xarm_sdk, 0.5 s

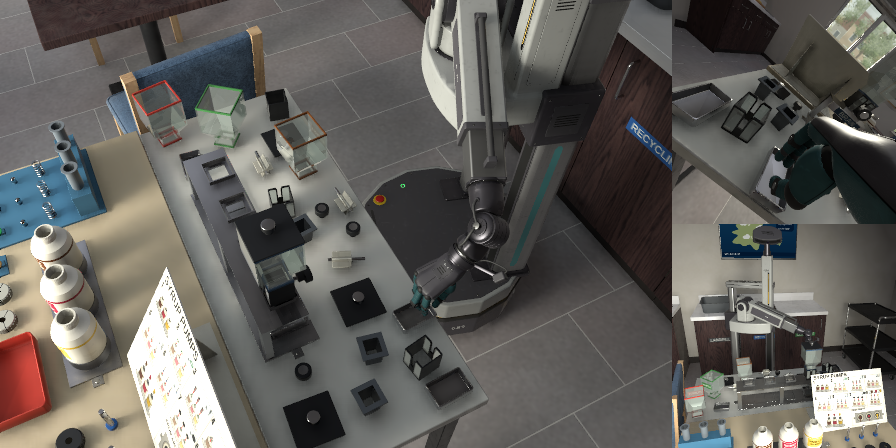R 255 587 65, 10 3 -99, 94 32 10, 19, tips 15 31 122, 23 65 123, 6 65 123, -9 32 78, -18 32 70. Base. Camera 566 1255 1322, -9 -59 -80, -99 16 -1
arm.set_servo_cartesian([255.1, 587.2, 64.9, 174.1, 0.0, 108.7])
arm.set_gripper_position(173)
arm.move_thumb(14.6, 30.7, 122.4)
arm.move_index(23.4, 64.5, 122.9)
arm.move_middle(6.5, 64.8, 122.8)
arm.move_ring(-9.1, 31.5, 78.4)
arm.move_little(-18.2, 32.3, 70.4)
base.move(0.0, 0.0, 0.0)

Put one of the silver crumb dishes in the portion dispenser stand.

arm.set_servo_cartesian([241.4, 561.7, 33.1, 173.8, -0.3, 109.2])
arm.set_gripper_position(88)
arm.move_thumb(15.7, 39.3, 120.4)
arm.move_index(23.3, 61.4, 122.9)
arm.move_middle(6.5, 61.4, 121.9)
arm.move_ring(-9.1, 30.5, 76.4)
arm.move_little(-17.2, 32.3, 69.4)
